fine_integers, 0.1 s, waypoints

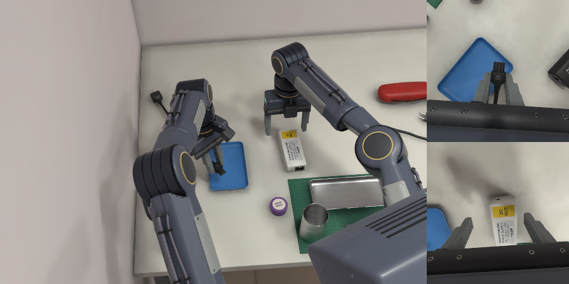R 651 -65 65, -13 0 -99, -5 -100 0, 85. L 564 138 71, -23 -15 -96, -53 85 0, 22. Camera -176 220 1165, 59 -6 -80, -16 -99 -4
65127,-6530,6484,31329,-760,-2120,8489,56415,13848,7088,7961,-27610,1142,2173

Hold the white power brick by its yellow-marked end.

65077,-6388,6396,31342,-727,-2128,8489,56398,13895,7035,7980,-27611,1143,0
